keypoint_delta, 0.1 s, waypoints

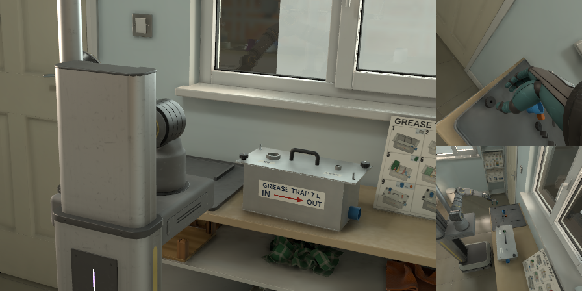R -339 611 1914, -1 100 0, 23 0 97, 36, tips 12 15 105, 17 64 105, 3 64 105. Base. Camera 692, 1 28 96, 100 -3 0

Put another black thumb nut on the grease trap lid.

R501500500500500500499500500t500500500i499499500
